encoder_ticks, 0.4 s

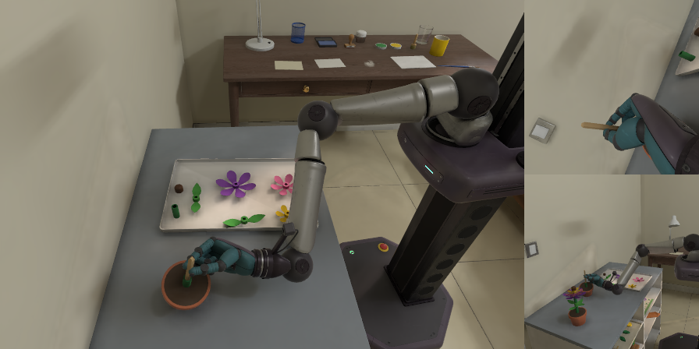R joints 11 104 58 73 -28 -83 49, 727 221 959, 78 55 31, 57 -82 0, 0, tips 16 37 124, 17 55 126, 6 45 63, -11 43 56, -22 42 51. Torso joints 746. Base. Camera 672 592 1533, -15 -72 -68, -98 19 2
2174,3228,2709,2881,1727,1102,2604,0,16,37,124,17,55,126,6,45,63,-11,43,56,-22,42,51,746,0,0,2048

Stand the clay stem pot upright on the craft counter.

2194,3224,2707,2872,1720,1128,2618,0,23,54,118,19,38,120,6,45,63,-11,43,55,-21,41,51,746,0,0,2048
